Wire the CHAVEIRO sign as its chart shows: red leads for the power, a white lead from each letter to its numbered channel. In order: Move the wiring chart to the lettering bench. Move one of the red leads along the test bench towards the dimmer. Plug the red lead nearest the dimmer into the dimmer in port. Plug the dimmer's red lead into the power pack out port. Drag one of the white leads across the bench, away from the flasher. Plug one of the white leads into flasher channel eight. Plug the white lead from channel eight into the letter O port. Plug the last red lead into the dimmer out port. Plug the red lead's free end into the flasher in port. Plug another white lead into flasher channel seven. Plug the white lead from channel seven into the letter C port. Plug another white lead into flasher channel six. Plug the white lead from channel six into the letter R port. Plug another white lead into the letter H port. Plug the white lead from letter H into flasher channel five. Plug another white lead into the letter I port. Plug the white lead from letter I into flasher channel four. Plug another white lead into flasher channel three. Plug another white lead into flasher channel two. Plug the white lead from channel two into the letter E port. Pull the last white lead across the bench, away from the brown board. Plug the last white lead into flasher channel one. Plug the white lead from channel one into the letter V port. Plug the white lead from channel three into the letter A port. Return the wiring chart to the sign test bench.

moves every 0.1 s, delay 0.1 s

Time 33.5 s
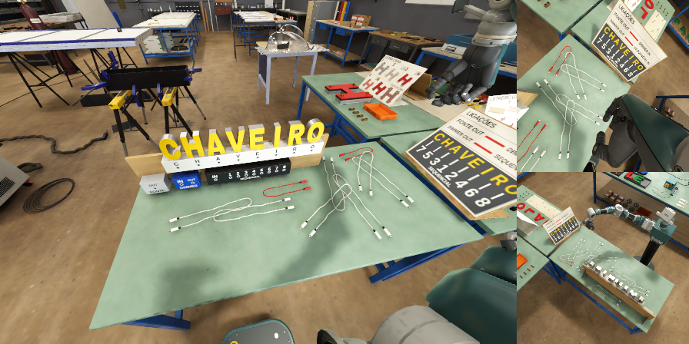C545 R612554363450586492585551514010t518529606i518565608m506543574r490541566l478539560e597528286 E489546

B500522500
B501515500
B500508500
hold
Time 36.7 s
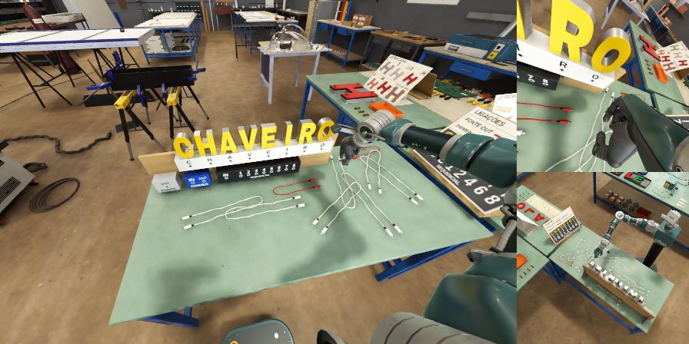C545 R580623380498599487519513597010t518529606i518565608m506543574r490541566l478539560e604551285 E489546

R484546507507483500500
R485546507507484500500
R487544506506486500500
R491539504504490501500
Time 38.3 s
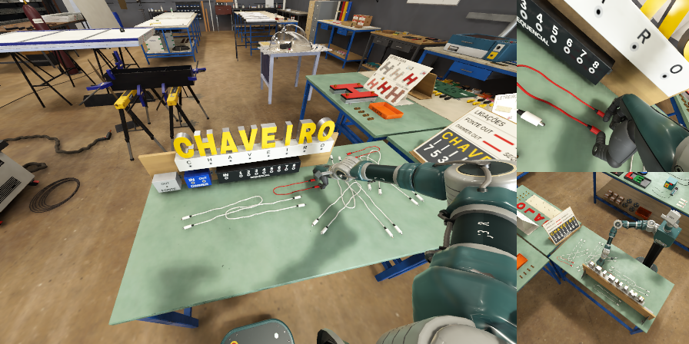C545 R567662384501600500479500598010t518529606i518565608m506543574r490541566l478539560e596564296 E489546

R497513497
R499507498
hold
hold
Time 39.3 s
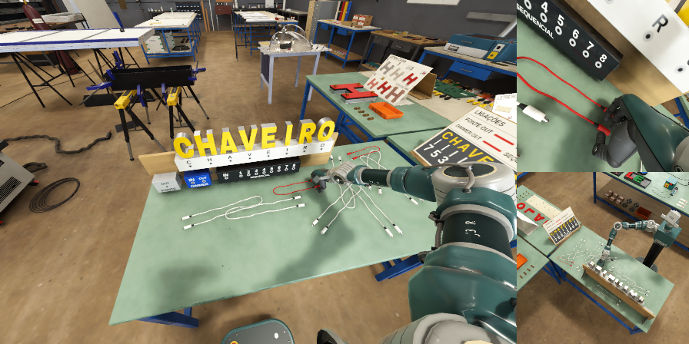C545 R566667384500600500478500598010t518529606i518565608m506543574r490541566l478539560e594567298 E489546

hold
hold
R499500498
R499502499
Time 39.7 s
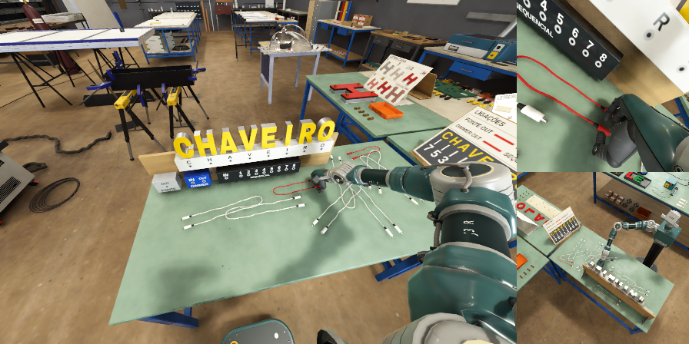C545 R566667384500600500478500598010t518529606i518565608m506543574r490541566l478539560e594568298 E489546

hold
R499500499
hold
hold
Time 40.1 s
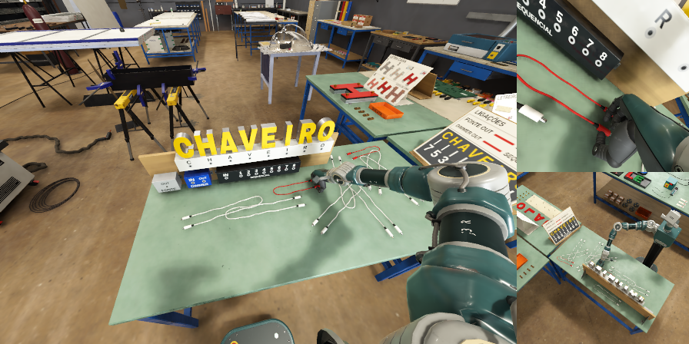C545 R567668384500600500478500598010t518529606i518565608m506543574r490541566l478539560e593568298 E489546

R499500499
R500501499
R499501499
hold
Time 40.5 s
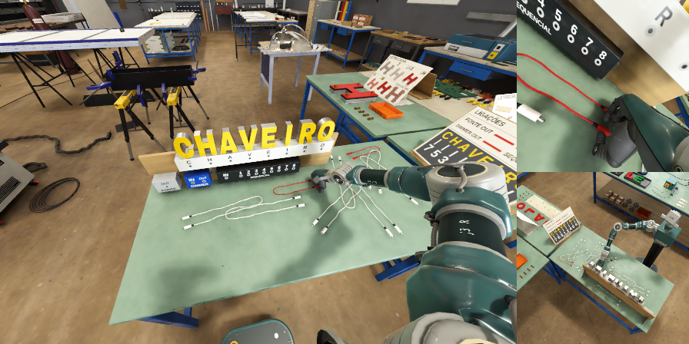C545 R567669385500600500478500598010t518529606i518565608m506543574r490541566l478539560e593568299 E489546

hold
hold
R499500499
R500502500
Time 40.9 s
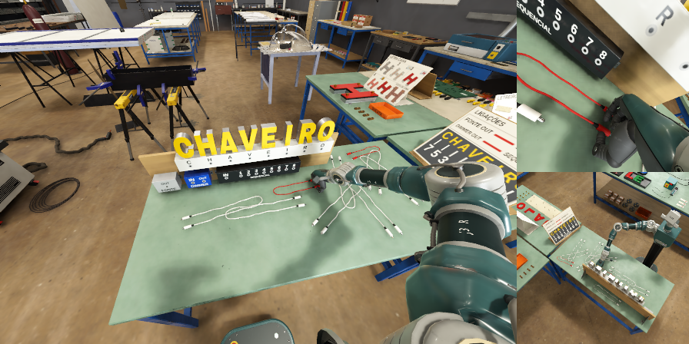C545 R567669385500600500478500598010t518529606i518565608m506543574r490541566l478539560e593569299 E489546

hold
hold
hold
hold
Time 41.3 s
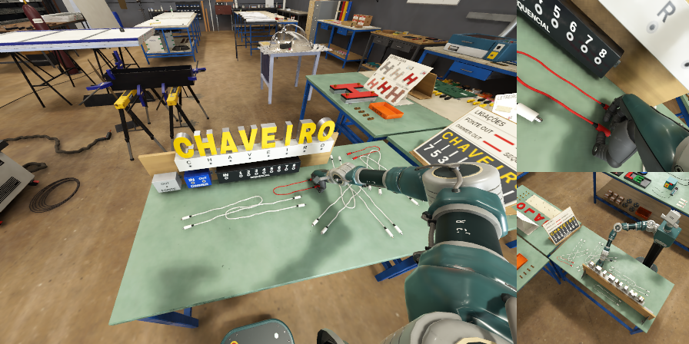C545 R567670385500600500478500598010t518529606i518565608m506543574r490541566l478539560e592569299 E489546

hold
hold
hold
R498498497
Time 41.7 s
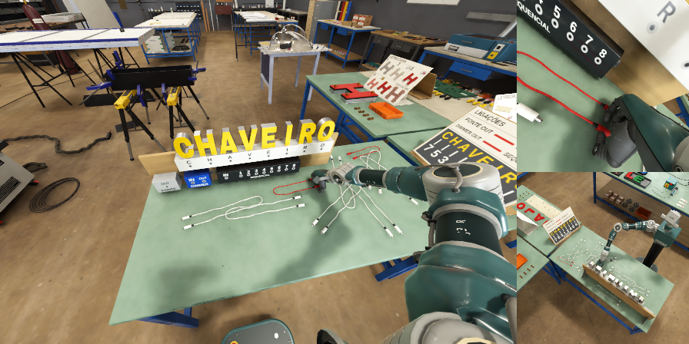C545 R567670385500600500478500598010t518529606i518565608m506543574r490541566l478539560e592569299 E489546

hold
hold
hold
hold
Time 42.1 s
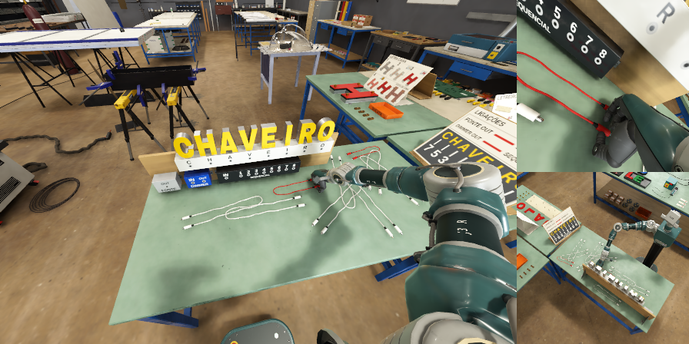C545 R567669385500600500478500598010t518529606i518565608m506543574r490541566l478539560e592569299 E489546

R499500499
R500502500
hold
hold
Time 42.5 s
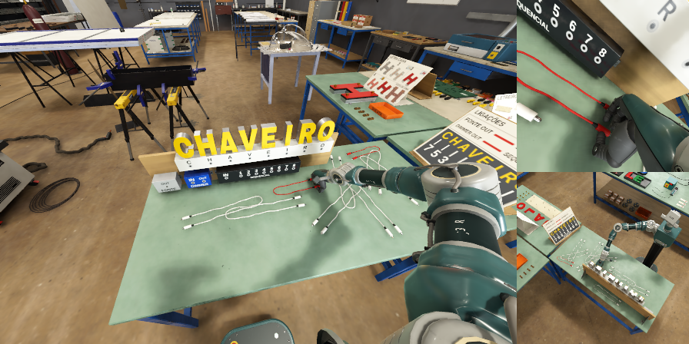C545 R568670386500600500478500598010t518529606i518565608m506543574r490541566l478539560e592570299 E489546

hold
hold
R499500499
R500502500
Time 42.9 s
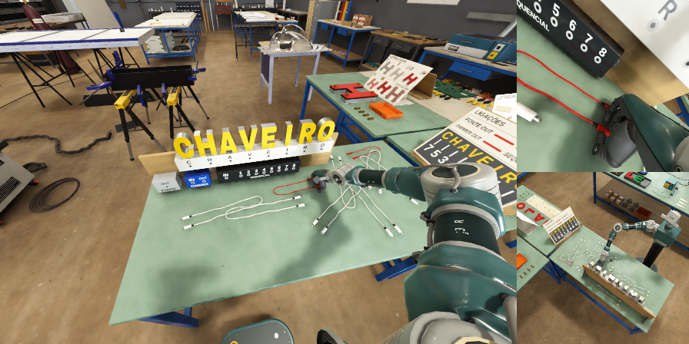C545 R568670386500600500478500598010t518529606i518565608m506543574r490541566l478539560e592570300 E489546

hold
hold
Rt500503500i500498501
Rt500505500i500496501
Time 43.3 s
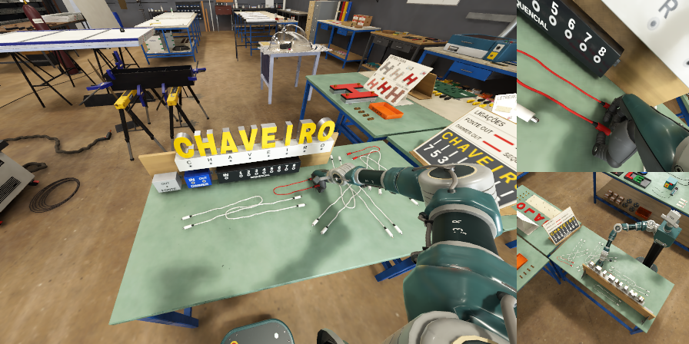C545 R568671387500600500478500598009t518529606i518564607m506543574r490541566l478539560e591571300 E489546

hold
Ri500496500
Rt500502500i501496500
Ri501496500
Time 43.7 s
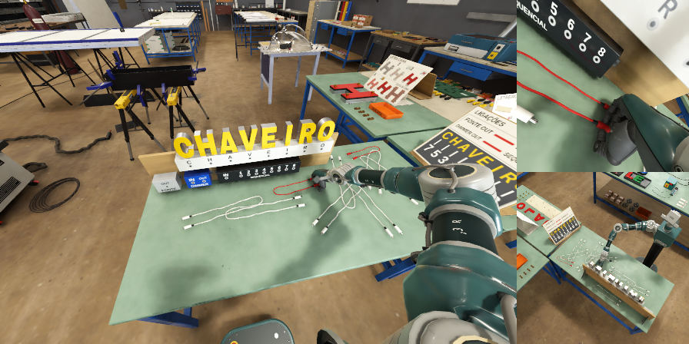C545 R568670387500600500478500598003t518534606i518560607m506543574r490541566l478539560e591571300 E489546

Rt500502500i500498501
Rt500500499i500499500
Rt500503497i500497498m500500497r500500498l501500498
Rt501506496i501494496r500500497
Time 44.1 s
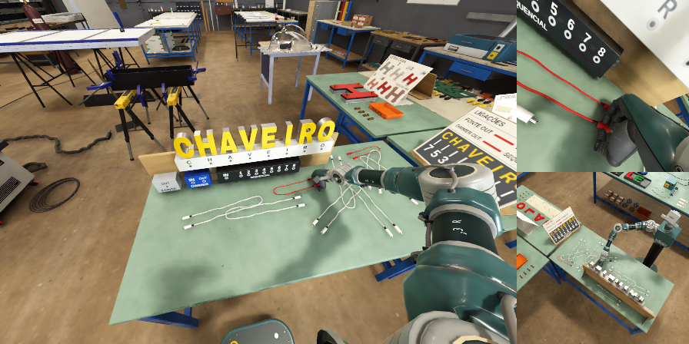C545 R568670387500600500478500598002t517534606i518559607m506543574r490541566l478539560e591571300 E489546

Ri501494497m500500497l501500497
Rt501506498i501494498m500500497r500500497
Rm500500497r500500497l501500498
R498496497m500500497l501500498
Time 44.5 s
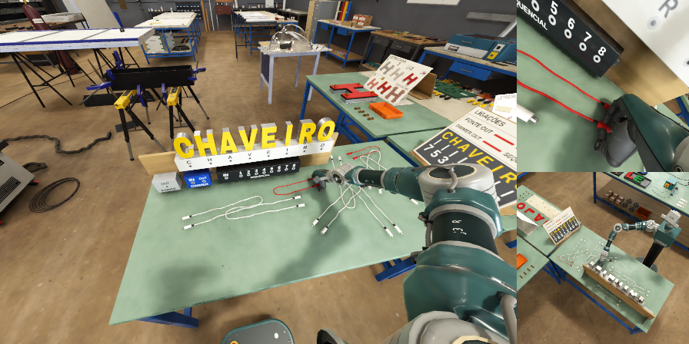C545 R568671387500600500478500598000t518536605i519558606m507543570r490540562l479539556e591571300 E489546

R498492497i501494498m500500497r500500497l500500498
R498487498t500507497i501493497m500500497l500500498
R498483497
R498476498t501507497m500500497r500501497l500501498
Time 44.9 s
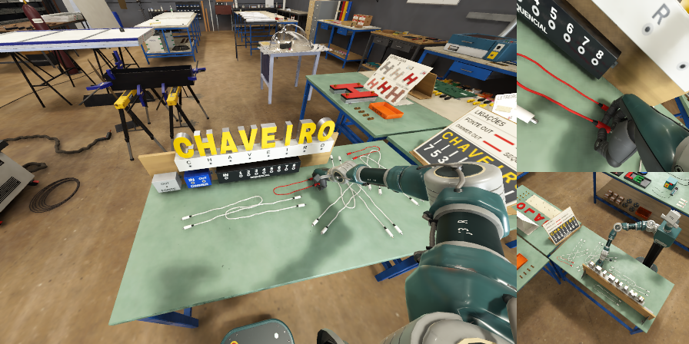C545 R568667386500600500478500598000t518536606i519557607m507544566r490540559l479540554e592569299 E489546

R498474498
R498482498
Rm500501499r500501499l500501499
hold
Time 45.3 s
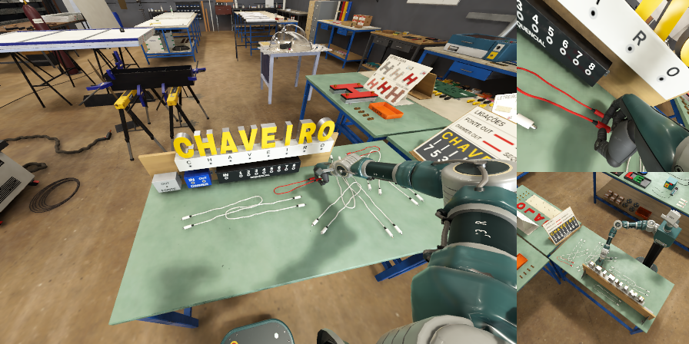C545 R568659386500600500478500598000t518536606i519557607m507544564r490541557l478540552e595565297 E489546

hold
Rr499501499l500501499
hold
B500503500
B500510500
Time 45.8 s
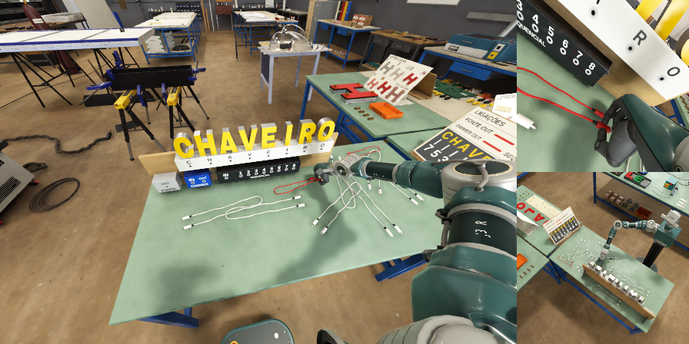C545 R568659386500600500478500598000t518536606i519557607m507544563r490542556l478542551e595565296 E489546

B500518500
B500526500
B500532500
B500539499
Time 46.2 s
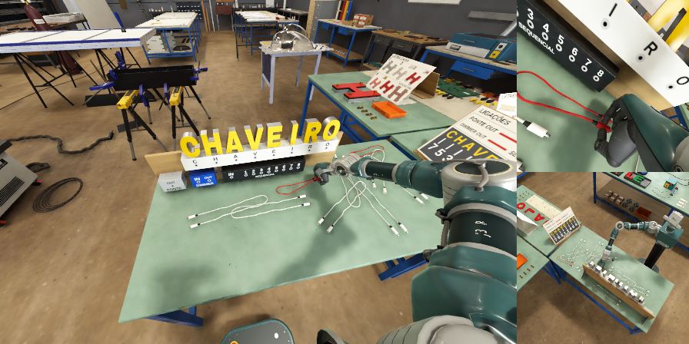C545 R567659386500600500478500598000t518536606i519557607m507544563r489542556l478542551e596565297 E489546

B500545499
B499550499
B499555500
B500560500
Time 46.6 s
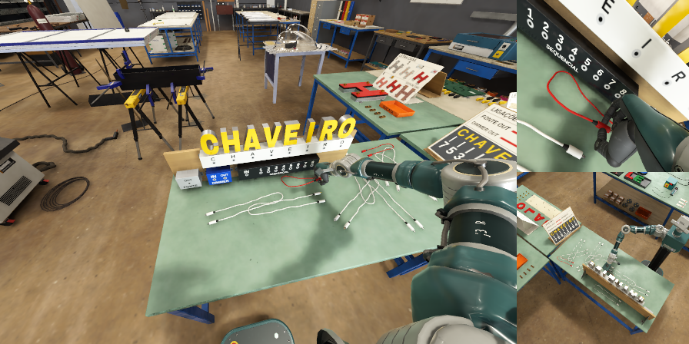C546 R568659386500600500478500598000t518536606i519557607m507544563r489542556l478542551e598565297 E489546

B500564499
B500567499
B499569499
B499571499
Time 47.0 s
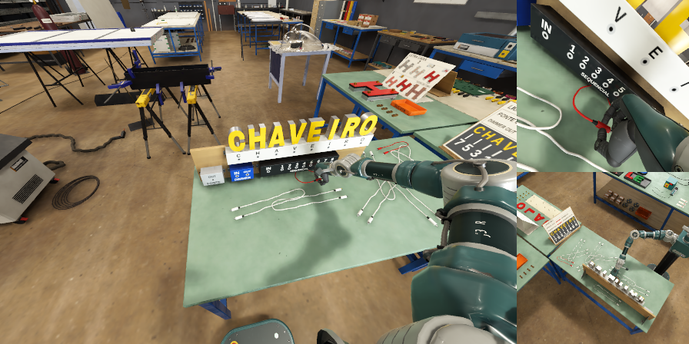C545 R568659386500600500478500598000t518536606i519557607m507544563r489542556l478542551e599565297 E489546

B499572499
B500573499
B500573499
B499571499
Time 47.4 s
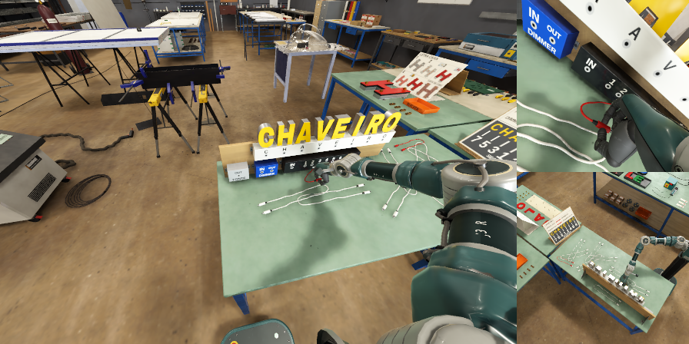C545 R568659386500600500478500598000t518536606i519557607m507544563r489542556l478542551e599565297 E489546

B499569499
B500567499
R499499498 B500563499
B500559500
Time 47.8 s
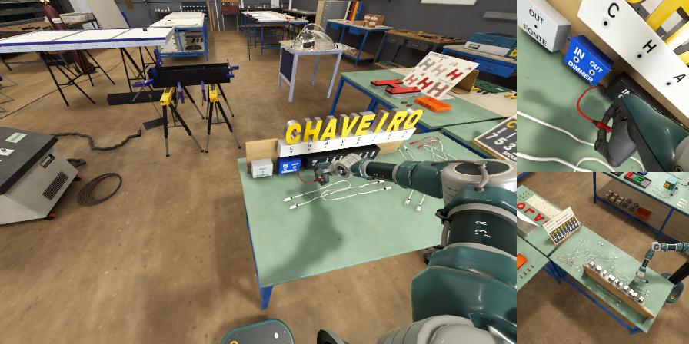C545 R568659386500600500478500598000t518536606i519557607m507544563r489542556l478542551e599565297 E489546

B499555500
B500550499
B500543499
B500537500
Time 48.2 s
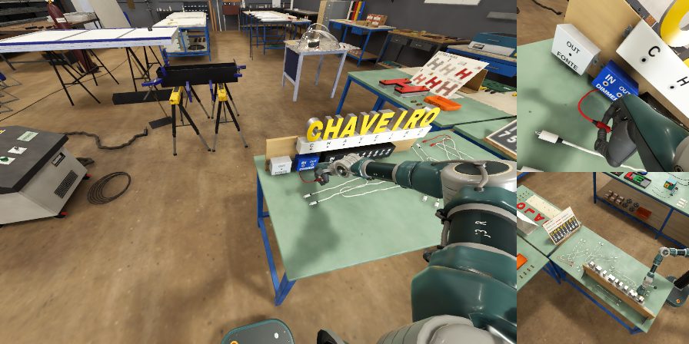C545 R569659386501600500478500598000t518536606i519557607m507544563r489542556l478542551e598565297 E489546

B499531500
B500524500
B500517499
B500510500
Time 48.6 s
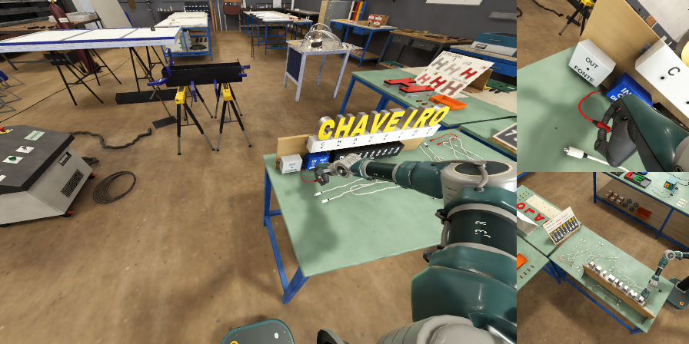C545 R569659386501600500478500598000t518536606i519557607m507544563r489542556l478542551e597565297 E489546

hold
hold
hold
hold
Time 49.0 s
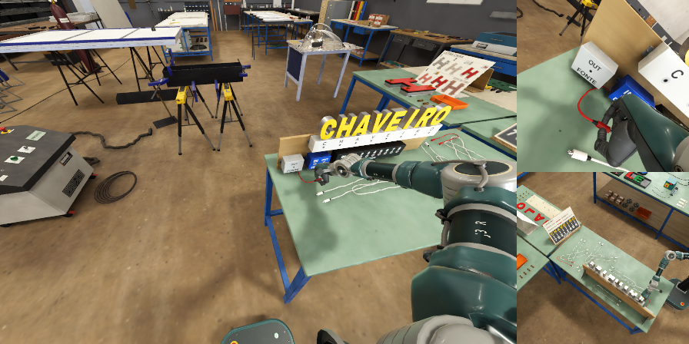C545 R568659386500600500478500598000t518536606i519557607m507544563r489542556l478542551e595565296 E489546

hold
R498492494500505500500
R499487490500511500500
R499485488500515500500
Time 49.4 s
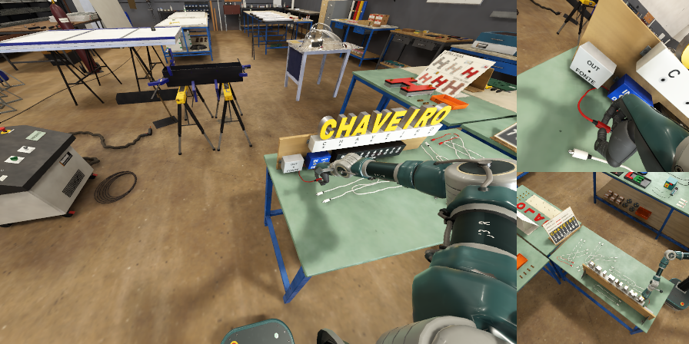C546 R568658385500600500483500599000t518536606i519557607m507544563r489542556l478542551e596564296 E489546

R499488486500517500500
R498490485500518499500
R498492484500519499500
R498491484500519500500
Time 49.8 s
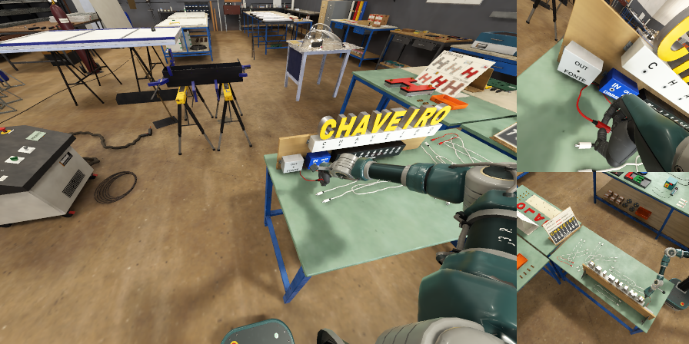C545 R568653380501600500509500600000t518536606i519557607m507544563r489542556l478542551e600562291 E489546

R499492483500519500500
R499493482500519500500
R498494482500519500500
R498494481500518500500
